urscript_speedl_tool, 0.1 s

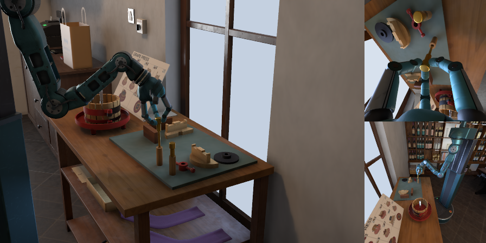R -84 487 1366, 20 96 20, -95 14 28, 17, tips 0 -16 152, 15 9 152, -14 8 152. Base. Camera 678, 0 34 94, 100 0 0

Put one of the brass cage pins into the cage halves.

speedl(in_tool([-0.153, 0.155, -0.060, -0.03, -0.03, -0.16]), a=5)
rq_move(252)
set_thumb([0.000, 0.011, -0.011])
set_index([-0.020, -0.010, -0.010])
set_middle([0.020, -0.010, -0.020])
set_base([0.000, 0.000, 0.00])
